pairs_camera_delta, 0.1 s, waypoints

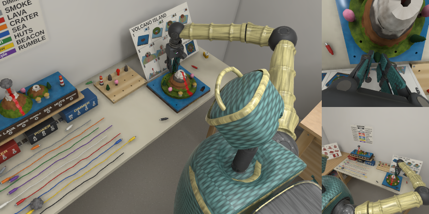R 62 -217 1671, -6 65 76, -93 24 -29, 19. Base. Camera 1204, 6 -65 -76

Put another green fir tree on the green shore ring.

position x=+0 y=+4 z=+4 rotation rx=+0.1 ry=+0.2 rz=+0.2 grip=-5 | base forward=+0 left=+0 turn_left=+0.0
